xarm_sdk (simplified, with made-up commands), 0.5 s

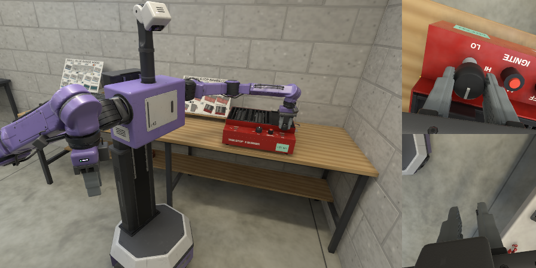R 335 -459 315, 0 0 -100, 82 -58 0, 24. L 532 608 172, 0 1 -100, -90 -43 0, 39. Base. Camera 790 -675 682, -50 75 -43, 82 57 4
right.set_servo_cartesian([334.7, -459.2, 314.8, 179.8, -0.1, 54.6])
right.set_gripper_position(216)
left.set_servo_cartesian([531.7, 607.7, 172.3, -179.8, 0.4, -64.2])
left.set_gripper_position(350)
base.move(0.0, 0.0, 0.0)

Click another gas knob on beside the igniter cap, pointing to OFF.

right.set_servo_cartesian([334.8, -459.1, 314.8, 179.8, -0.1, 54.6])
left.set_servo_cartesian([531.2, 607.7, 138.2, -179.6, 0.8, -64.2])
left.set_gripper_position(270)
base.move(0.1, 0.0, 0.0)
